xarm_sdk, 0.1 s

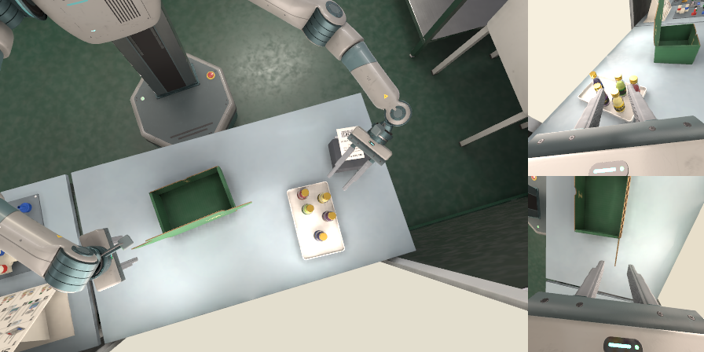R 740 -170 258, -5 0 -100, 100 3 -5, 50. L 753 467 155, 44 -77 -46, -88 -46 -7, 49. Base. Camera 798 202 1132, -14 5 -99, 34 94 0
right.set_servo_cartesian([739.6, -170.4, 258.4, -177.0, 0.1, 91.7])
right.set_gripper_position(333)
left.set_servo_cartesian([753.0, 467.2, 155.0, -171.3, -62.4, -70.0])
left.set_gripper_position(327)
base.move(0.0, 0.0, 0.0)

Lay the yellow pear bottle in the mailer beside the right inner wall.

right.set_servo_cartesian([739.5, -171.2, 258.3, -177.0, 0.0, 91.7])
left.set_servo_cartesian([761.7, 468.0, 142.7, -180.3, -64.8, -58.4])
base.move(0.1, 0.1, 0.0)
